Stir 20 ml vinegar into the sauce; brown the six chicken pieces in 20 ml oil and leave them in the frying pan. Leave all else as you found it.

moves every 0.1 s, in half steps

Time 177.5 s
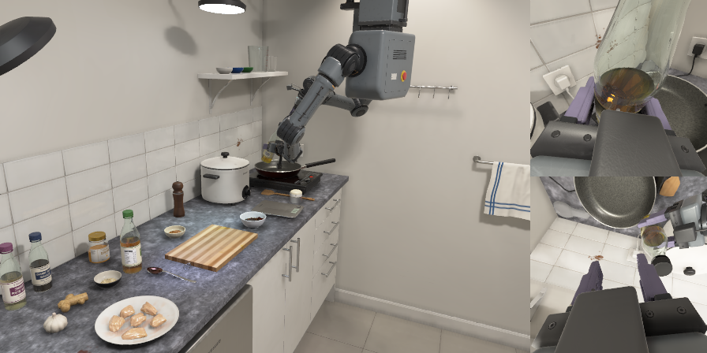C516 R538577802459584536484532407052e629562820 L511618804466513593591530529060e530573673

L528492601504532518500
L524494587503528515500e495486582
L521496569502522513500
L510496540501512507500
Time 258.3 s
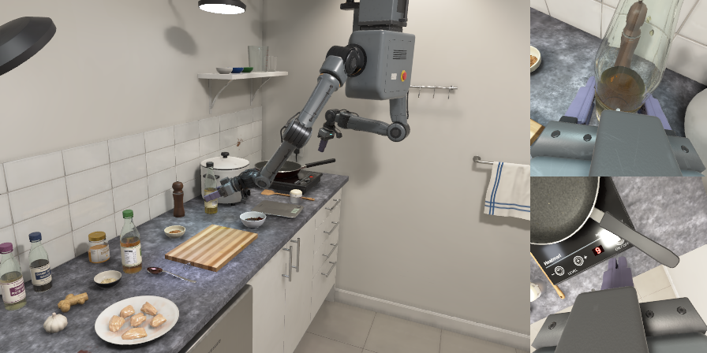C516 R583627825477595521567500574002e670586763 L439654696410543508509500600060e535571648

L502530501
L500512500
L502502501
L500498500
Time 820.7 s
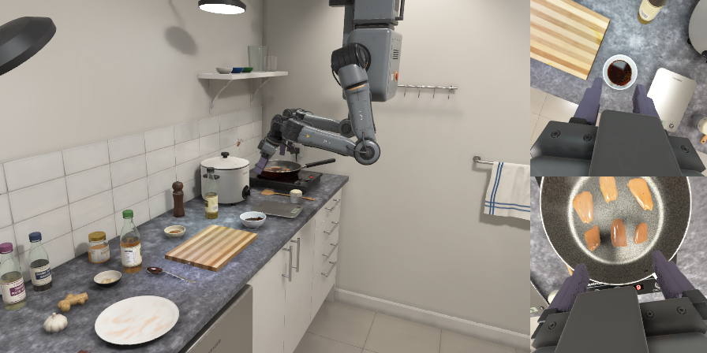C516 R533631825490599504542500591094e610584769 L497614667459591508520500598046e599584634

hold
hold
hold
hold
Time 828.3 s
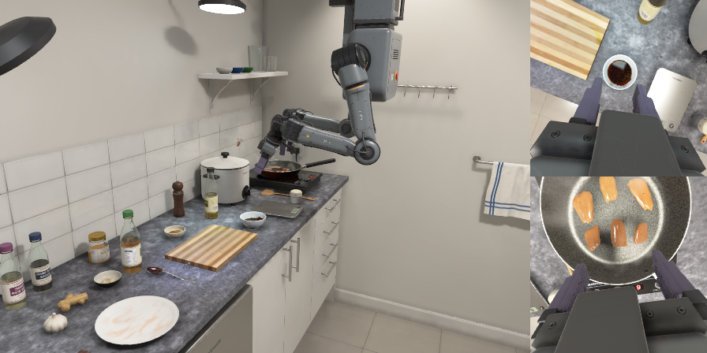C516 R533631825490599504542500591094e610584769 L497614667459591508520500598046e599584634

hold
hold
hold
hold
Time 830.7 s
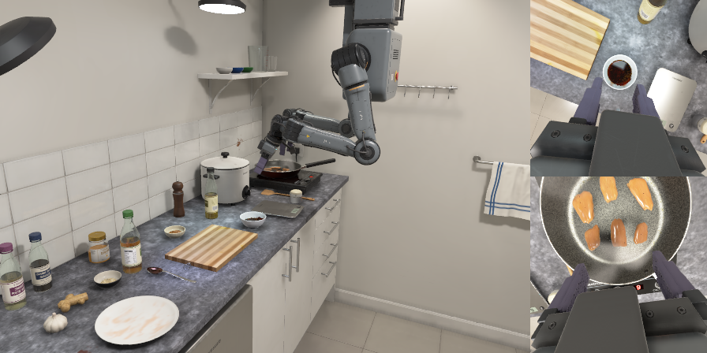C516 R533631825490599504542500591094e610584769 L497614667459591508520500598046e599584634

hold
hold
hold
hold
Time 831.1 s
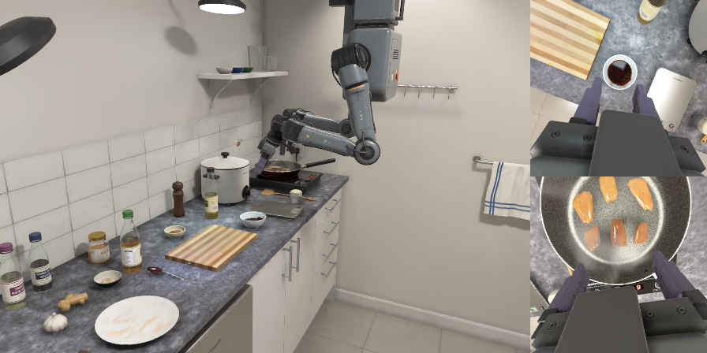C516 R533631825490599504542500591094e610584769 L497614667459591508520500598046e599584634

hold
hold
hold
hold
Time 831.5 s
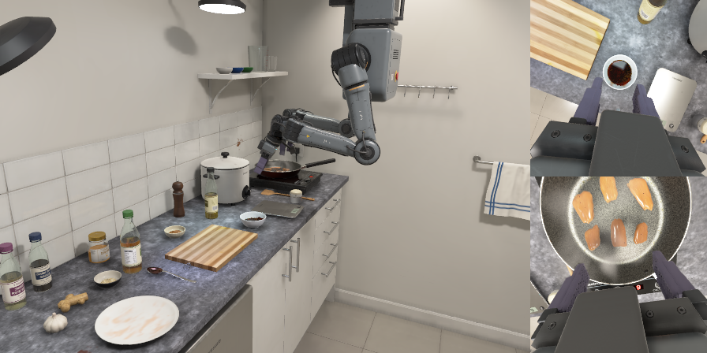C516 R533631825490599504542500591094e610584769 L497614667459591508520500598046e599584634

hold
hold
hold
hold
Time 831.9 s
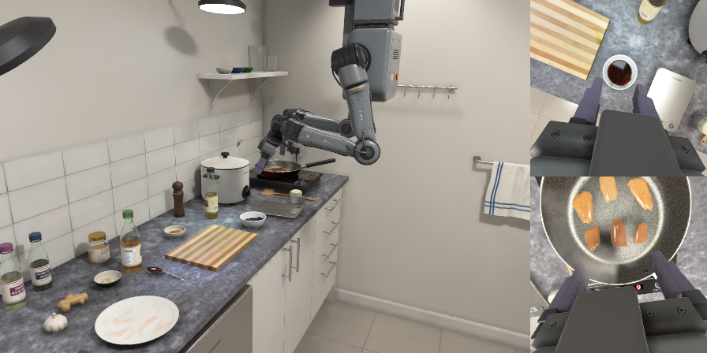C516 R533631825490599504542500591094e610584769 L497614667459591508520500598046e599584634

hold
hold
hold
hold
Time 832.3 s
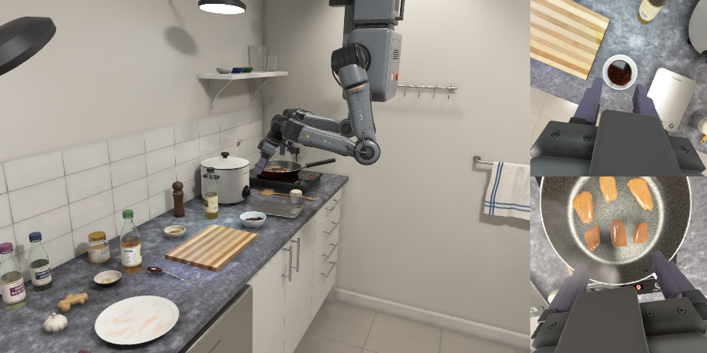C516 R533631825490599504542500591094e610584769 L497614667459591508520500598046e599584634

hold
hold
hold
hold
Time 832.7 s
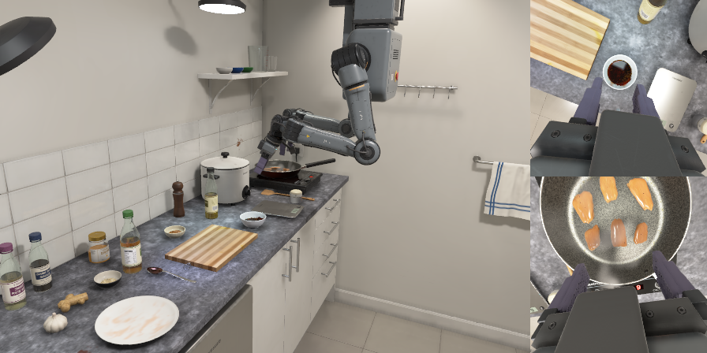C516 R533631825490599504542500591094e610584769 L497614667459591508520500598046e599584634

hold
hold
hold
hold
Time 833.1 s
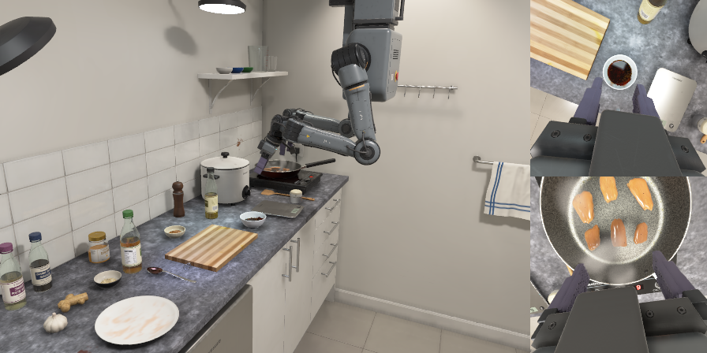C516 R533631825490599504542500591094e610584769 L497614667459591508520500598046e599584634

hold
hold
hold
hold
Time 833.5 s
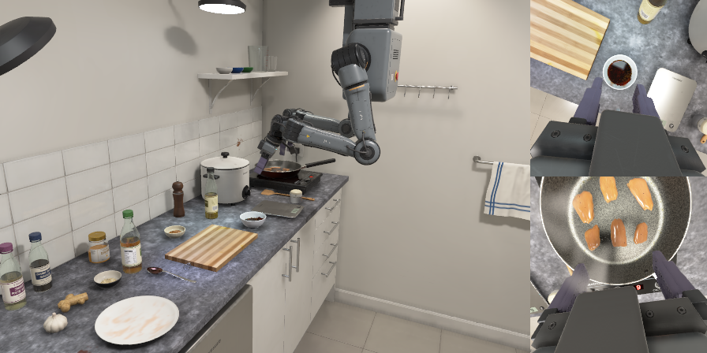C516 R533631825490599504542500591094e610584769 L497614667459591508520500598046e599584634

hold
hold
hold
hold
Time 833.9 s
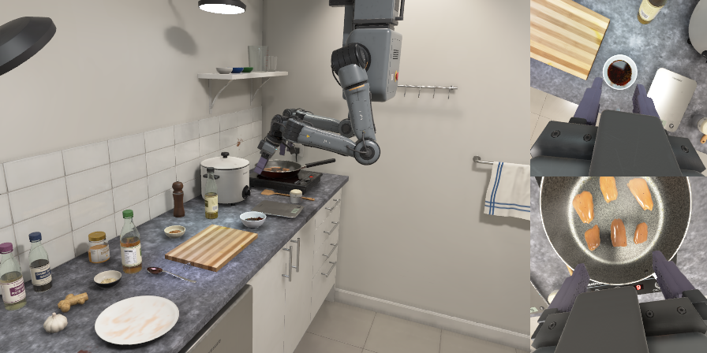C516 R533631825490599504542500591094e610584769 L497614667459591508520500598046e599584634

hold
hold
hold
hold
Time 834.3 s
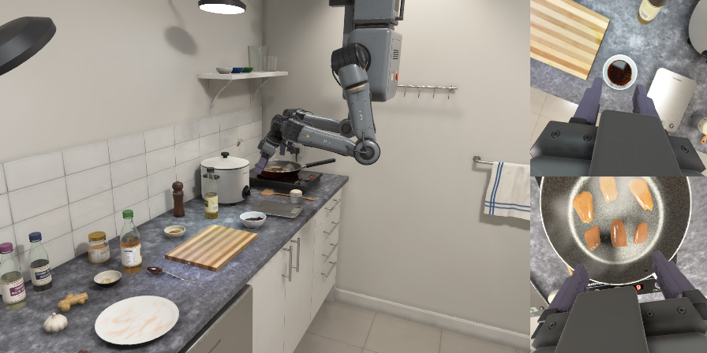C516 R533631825490599504542500591094e610584769 L497614667459591508520500598046e599584634

hold
hold
hold
hold
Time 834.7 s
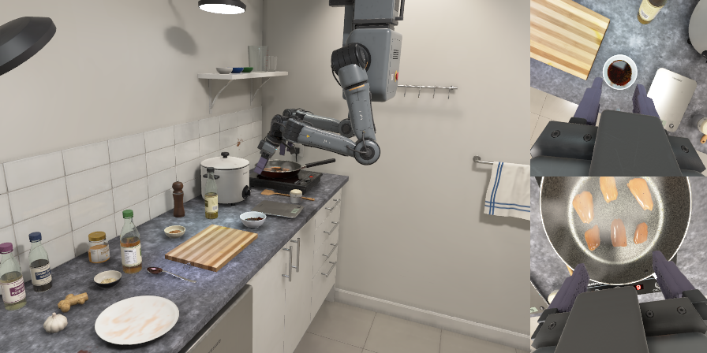C516 R533631825490599504542500591094e610584769 L497614667459591508520500598046e599584634

hold
hold
hold
hold
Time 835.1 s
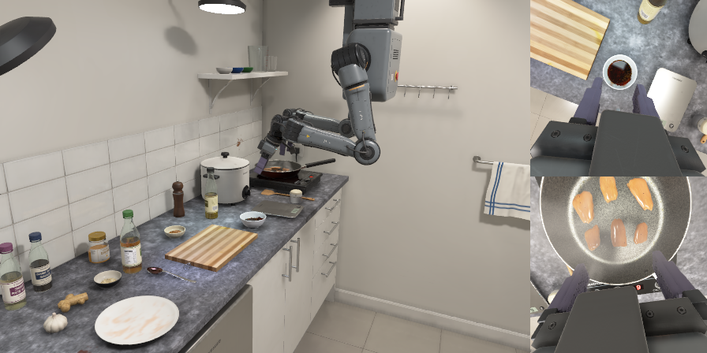C516 R533631825490599504542500591094e610584769 L497614667459591508520500598046e599584634

hold
hold
hold
hold
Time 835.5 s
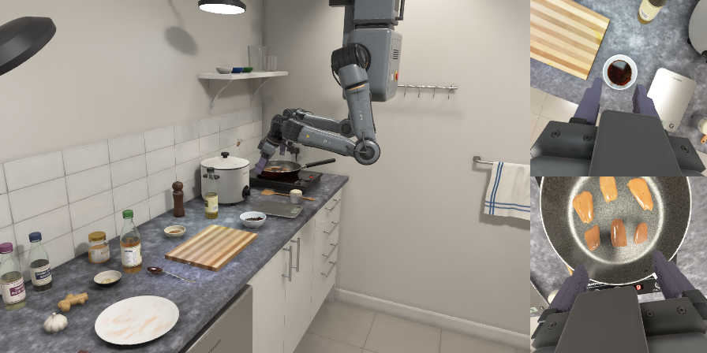C516 R533631825490599504542500591094e610584769 L497614667459591508520500598046e599584634

hold
hold
hold
hold
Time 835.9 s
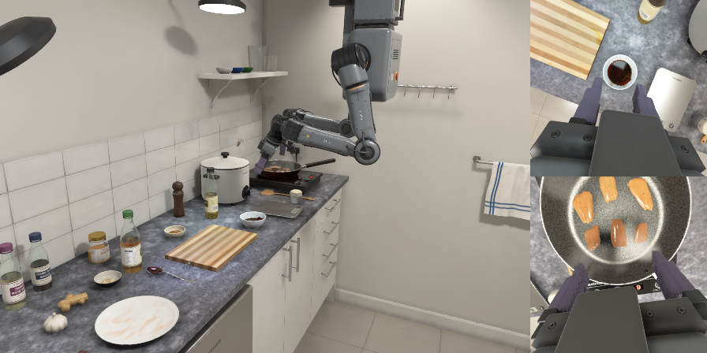C516 R533631825490599504542500591094e610584769 L497614667459591508520500598046e599584634

hold
hold
hold
hold
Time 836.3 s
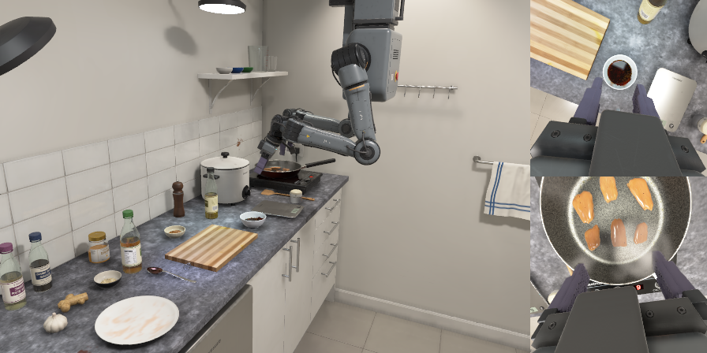C516 R533631825490599504542500591094e610584769 L497614667459591508520500598046e599584634

hold
hold
hold
hold
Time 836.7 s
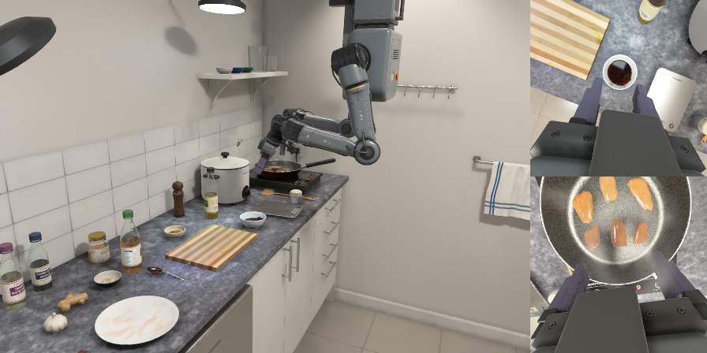C516 R533631825490599504542500591094e610584769 L497614667459591508520500598046e599584634

hold
hold
hold
hold
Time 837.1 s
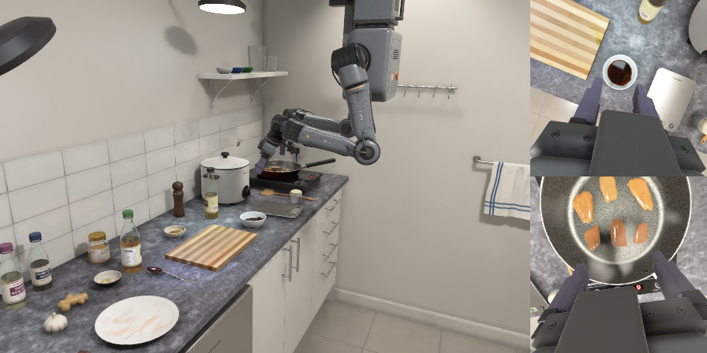C516 R533631825490599504542500591094e610584769 L497614667459591508520500598046e599584634

hold
hold
hold
hold
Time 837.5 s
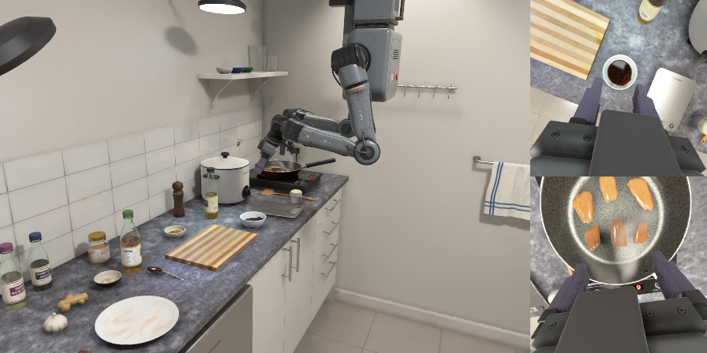C516 R533631825490599504542500591094e610584769 L497614667459591508520500598046e599584634

hold
hold
hold
hold
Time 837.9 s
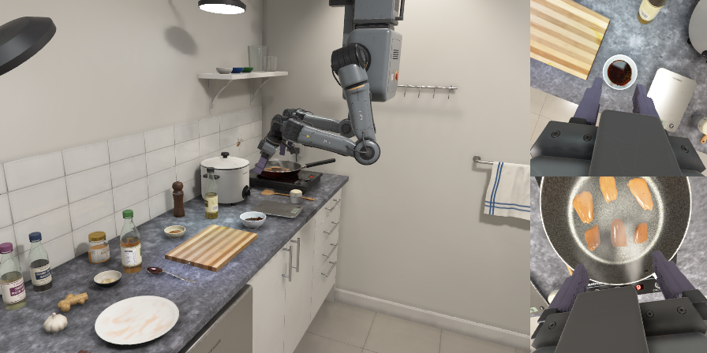C516 R533631825490599504542500591094e610584769 L497614667459591508520500598046e599584634

hold
hold
hold
hold
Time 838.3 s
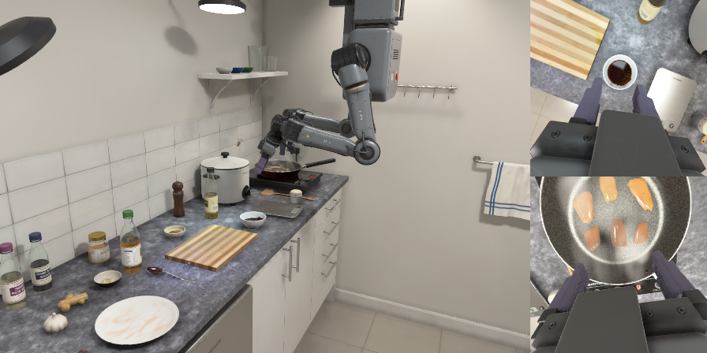C516 R533631825490599504542500591094e610584769 L497614667459591508520500598046e599584634

hold
hold
hold
hold
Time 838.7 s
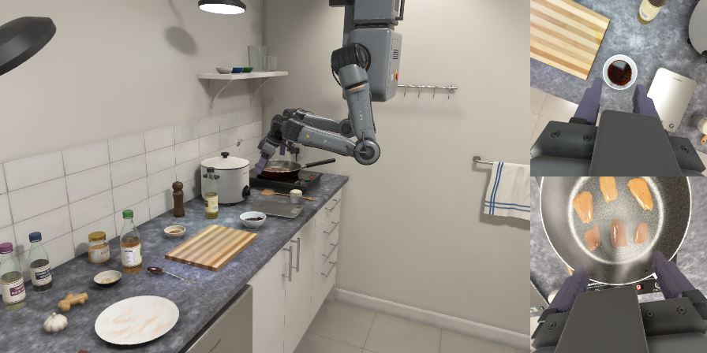C516 R533631825490599504542500591094e610584769 L497614667459591508520500598046e599584634

hold
hold
hold
hold
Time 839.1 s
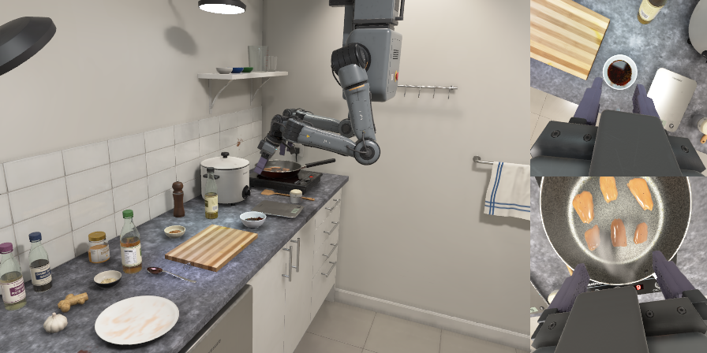C516 R533631825490599504542500591094e610584769 L497614667459591508520500598046e599584634

hold
hold
hold
hold
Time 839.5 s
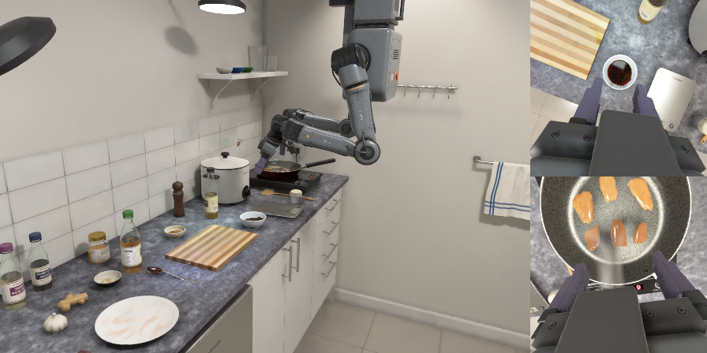C516 R533631825490599504542500591094e610584769 L497614667459591508520500598046e599584634

hold
hold
hold
hold
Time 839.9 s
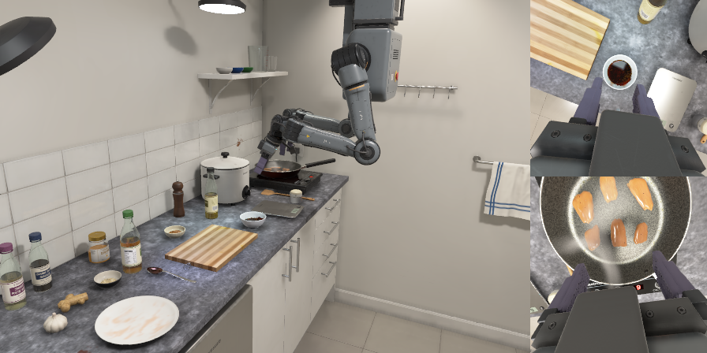C516 R533631825490599504542500591094e610584769 L497614667459591508520500598046e599584634

hold
hold
hold
hold
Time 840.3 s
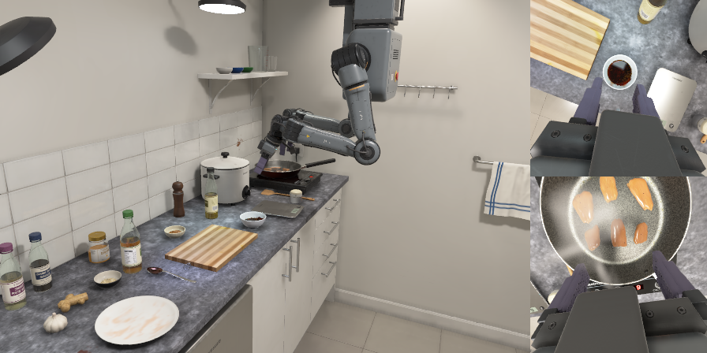C516 R533631825490599504542500591094e610584769 L497614667459591508520500598046e599584634

hold
hold
hold
hold
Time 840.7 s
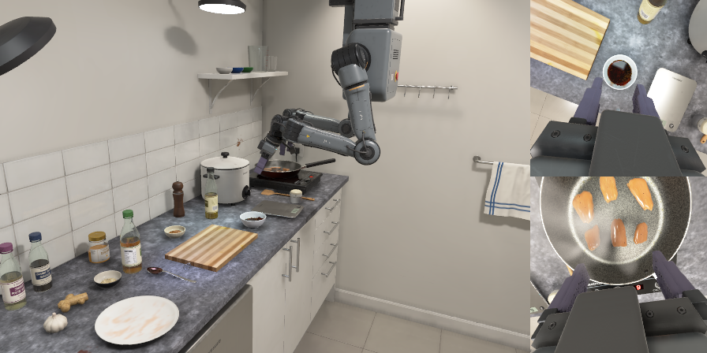C516 R533631825490599504542500591094e610584769 L497614667459591508520500598046e599584634

hold
hold
hold
hold
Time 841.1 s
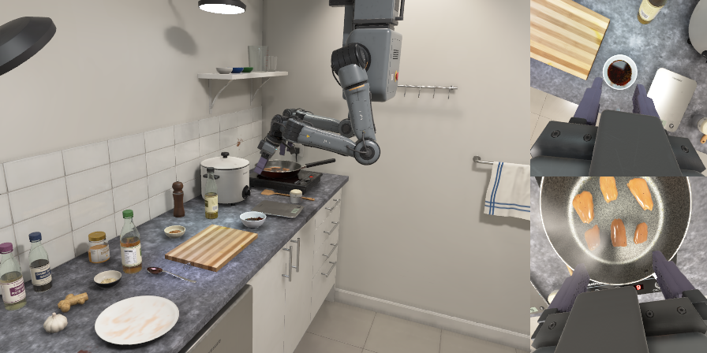C516 R533631825490599504542500591094e610584769 L497614667459591508520500598046e599584634

hold
hold
hold
hold
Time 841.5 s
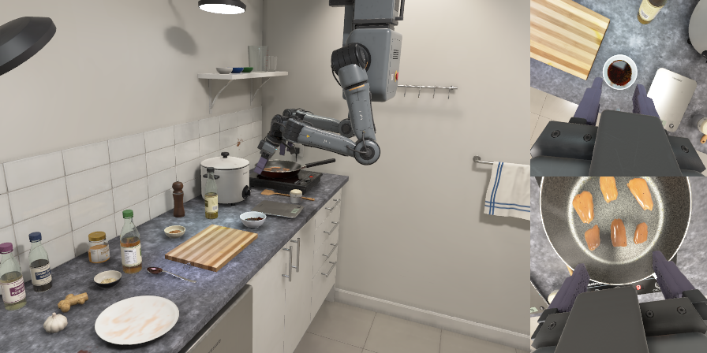C516 R533631825490599504542500591094e610584769 L497614667459591508520500598046e599584634

hold
hold
hold
hold
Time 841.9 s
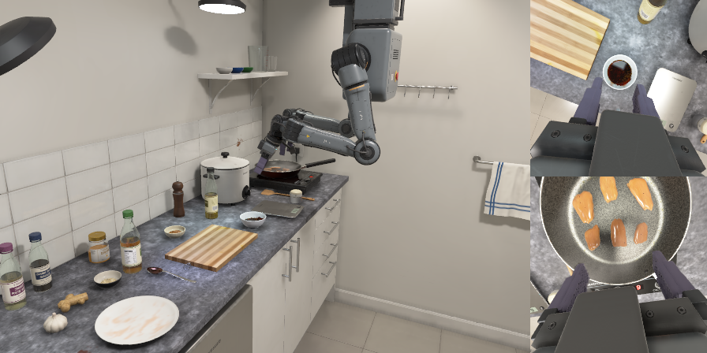C516 R533631825490599504542500591094e610584769 L497614667459591508520500598046e599584634

hold
hold
hold
hold
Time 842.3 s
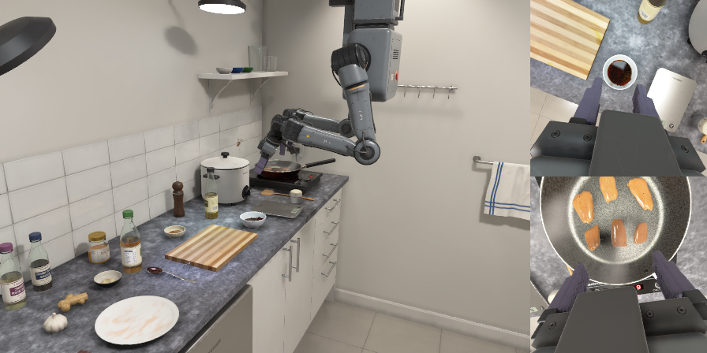C516 R533631825490599504542500591094e610584769 L497614667459591508520500598046e599584634

hold
hold
hold
hold
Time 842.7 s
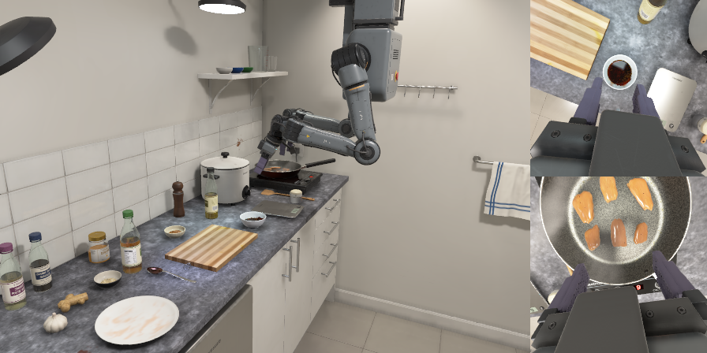C516 R533631825490599504542500591094e610584769 L497614667459591508520500598046e599584634

hold
hold
hold
hold
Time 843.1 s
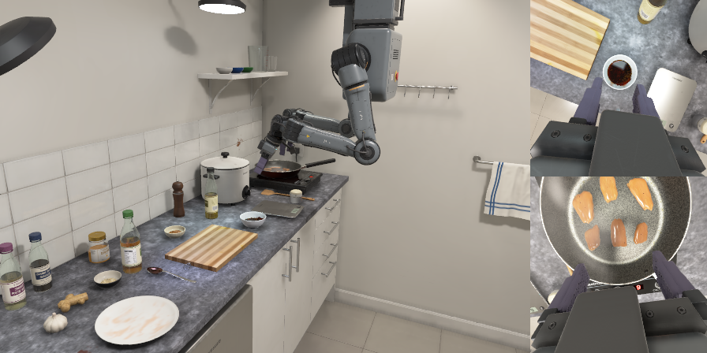C516 R533631825490599504542500591094e610584769 L497614667459591508520500598046e599584634

hold
hold
hold
hold
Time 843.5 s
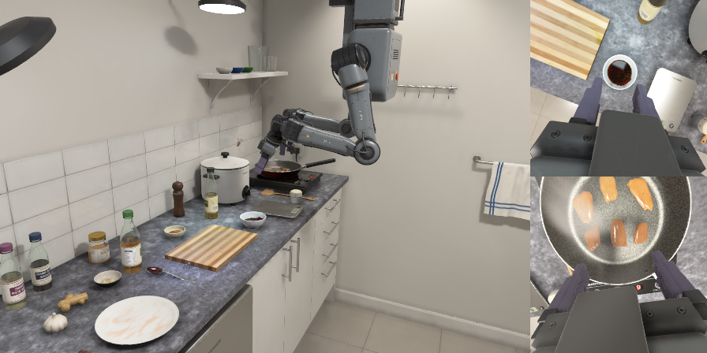C516 R533631825490599504542500591094e610584769 L497614667459591508520500598046e599584634

hold
hold
hold
hold
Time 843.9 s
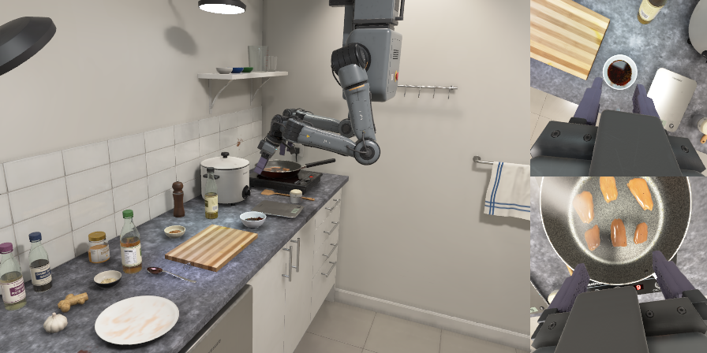C516 R533631825490599504542500591094e610584769 L497614667459591508520500598046e599584634

hold
hold
hold
hold
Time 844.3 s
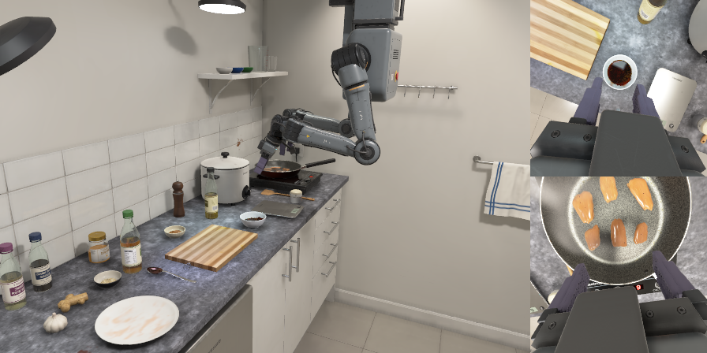C516 R533631825490599504542500591094e610584769 L497614667459591508520500598046e599584634

hold
hold
hold
hold
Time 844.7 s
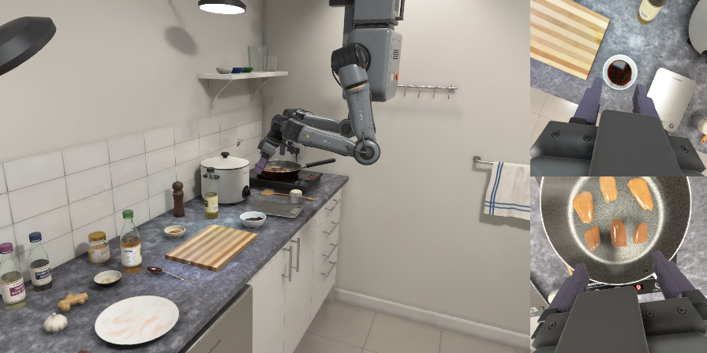C516 R533631825490599504542500591094e610584769 L497614667459591508520500598046e599584634

hold
hold
hold
hold
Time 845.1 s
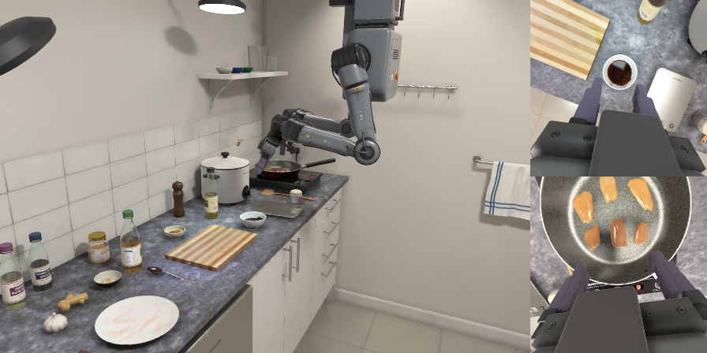C516 R533631825490599504542500591094e610584769 L497614667459591508520500598046e599584634

hold
hold
hold
hold
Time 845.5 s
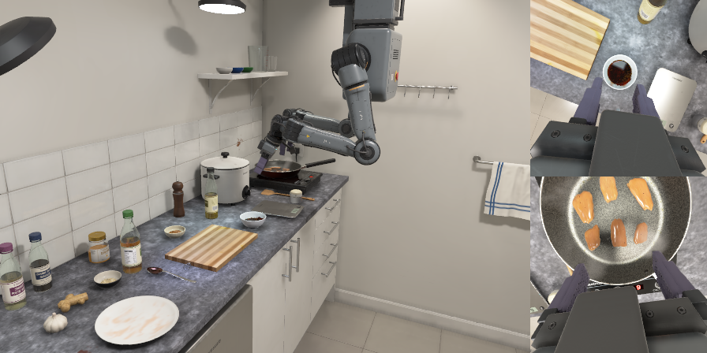C516 R533631825490599504542500591094e610584769 L497614667459591508520500598046e599584634

hold
hold
hold
hold
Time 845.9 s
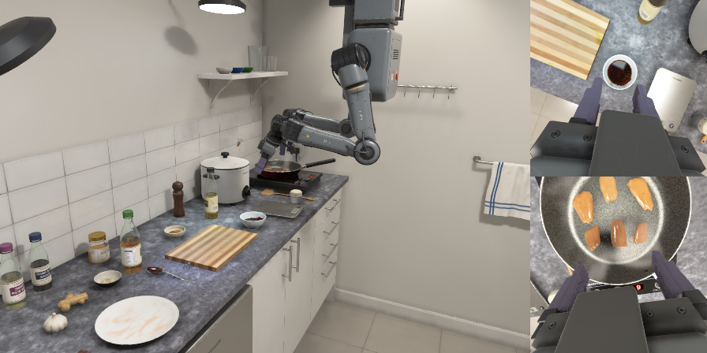C516 R533631825490599504542500591094e610584769 L497614667459591508520500598046e599584634

hold
hold
hold
hold
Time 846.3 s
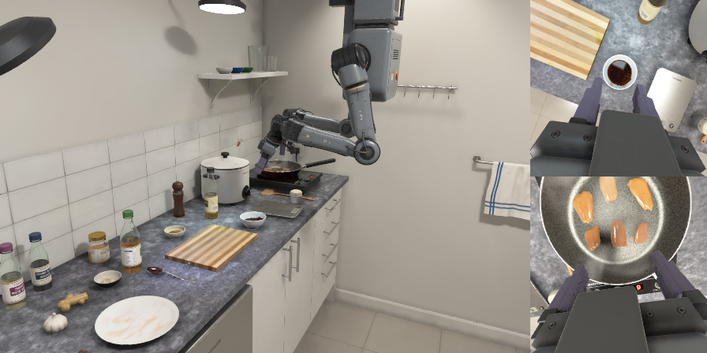C516 R533631825490599504542500591094e610584769 L497614667459591508520500598046e599584634

hold
hold
hold
hold
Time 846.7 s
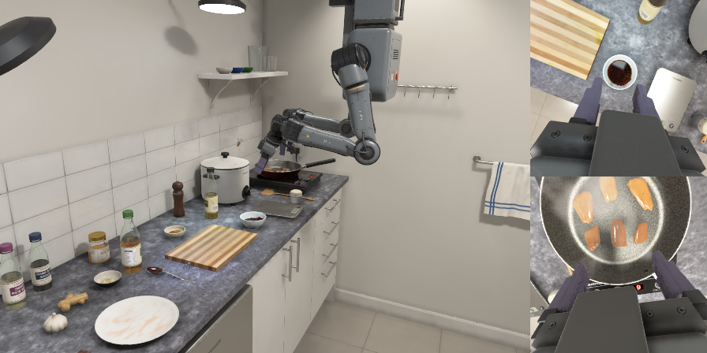C516 R533631825490599504542500591094e610584769 L497614667459591508520500598046e599584634

hold
hold
hold
hold
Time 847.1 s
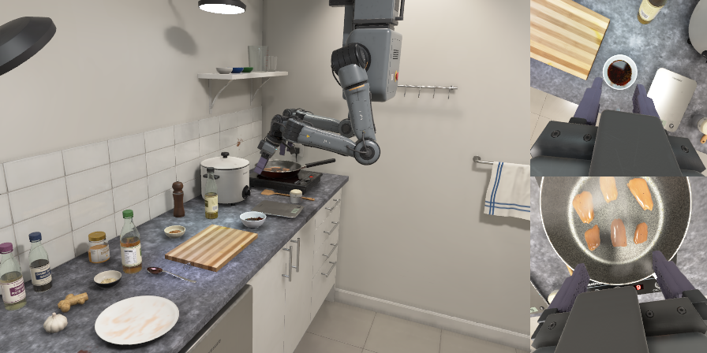C516 R533631825490599504542500591094e610584769 L497614667459591508520500598046e599584634

hold
hold
hold
hold
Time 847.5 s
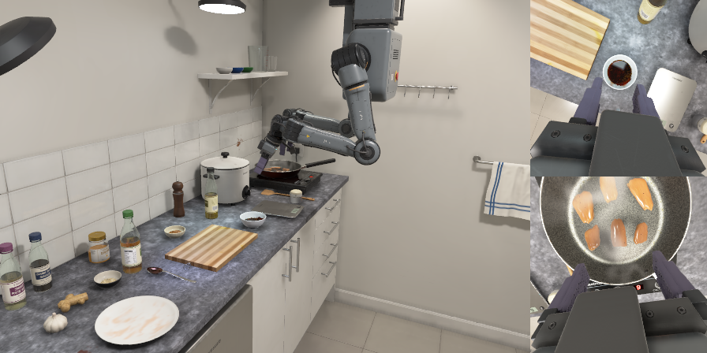C516 R533631825490599504542500591094e610584769 L497614667459591508520500598046e599584634

hold
hold
hold
hold
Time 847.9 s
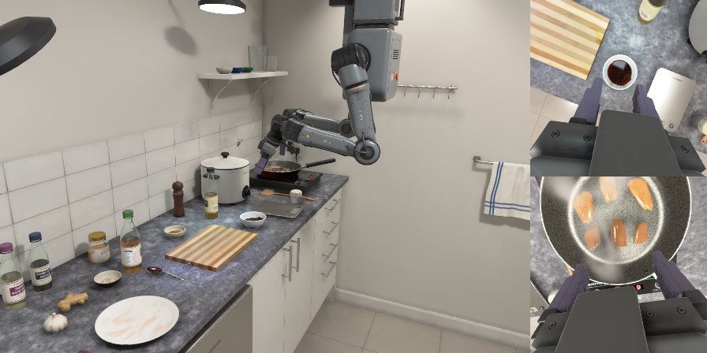C516 R533631825490599504542500591094e610584769 L497614667459591508520500598046e599584634

hold
hold
hold
hold
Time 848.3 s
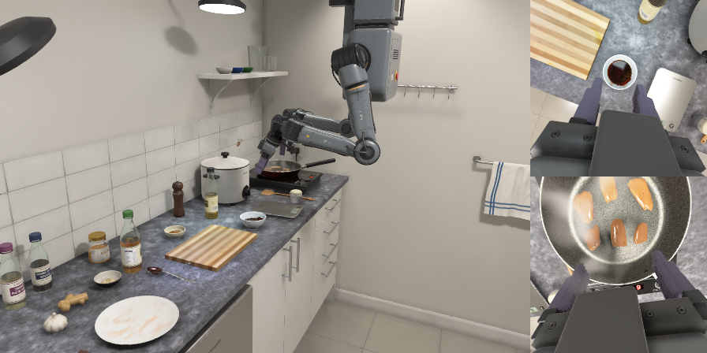C516 R533631825490599504542500591094e610584769 L497614667459591508520500598046e599584634

hold
hold
hold
hold
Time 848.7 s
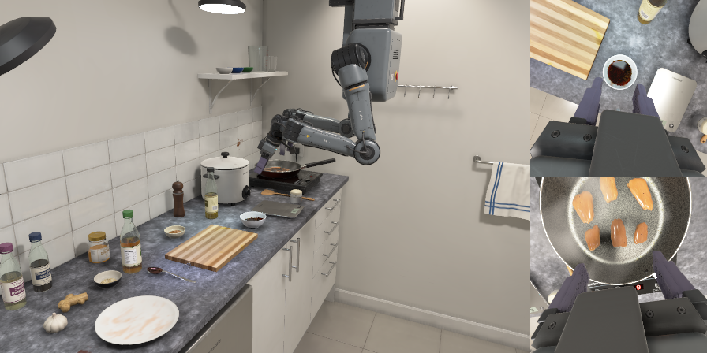C516 R533631825490599504542500591094e610584769 L497614667459591508520500598046e599584634

hold
hold
hold
hold
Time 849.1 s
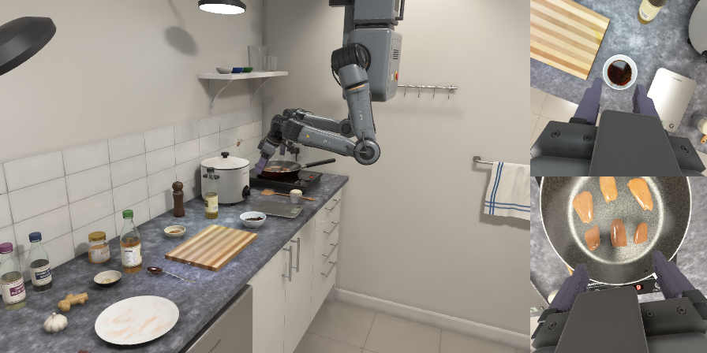C516 R533631825490599504542500591094e610584769 L497614667459591508520500598046e599584634

hold
hold
hold
hold
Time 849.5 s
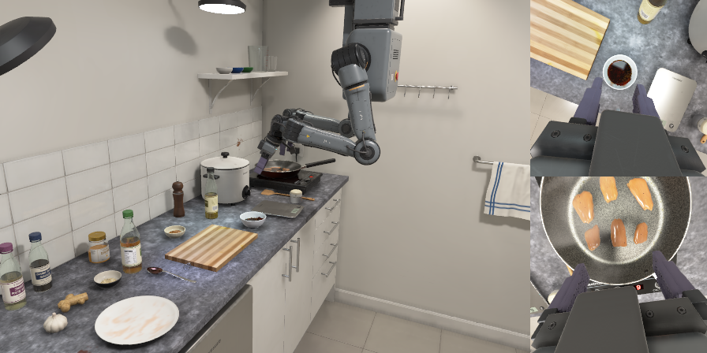C516 R533631825490599504542500591094e610584769 L497614667459591508520500598046e599584634

hold
hold
hold
hold
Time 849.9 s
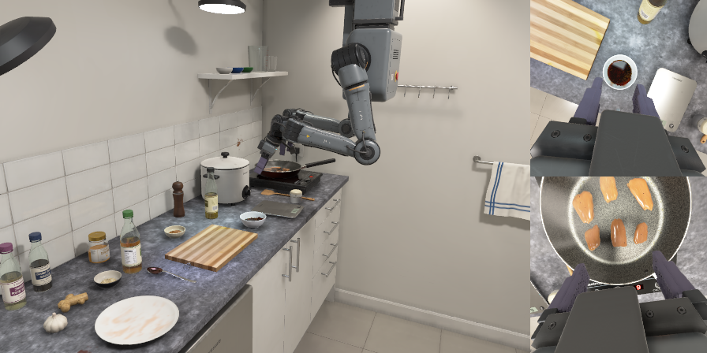C516 R533631825490599504542500591094e610584769 L497614667459591508520500598046e599584634

hold
hold
hold
hold
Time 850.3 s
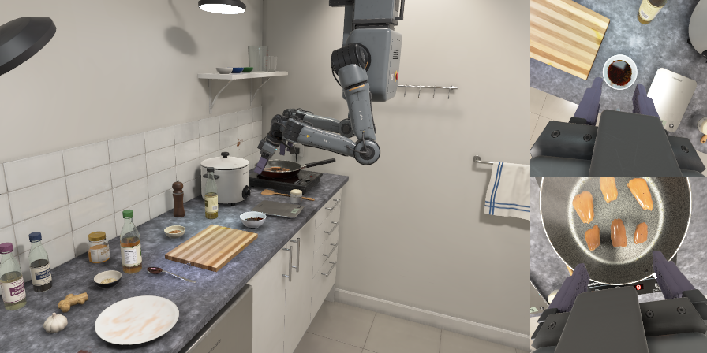C516 R533631825490599504542500591094e610584769 L497614667459591508520500598046e599584634

hold
hold
hold
hold
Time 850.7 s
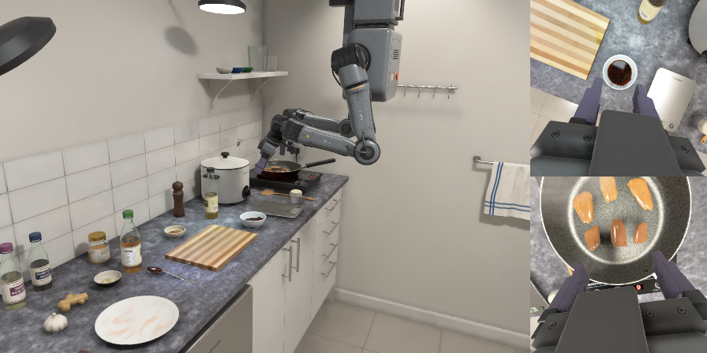C516 R533631825490599504542500591094e610584769 L497614667459591508520500598046e599584634

hold
hold
hold
hold
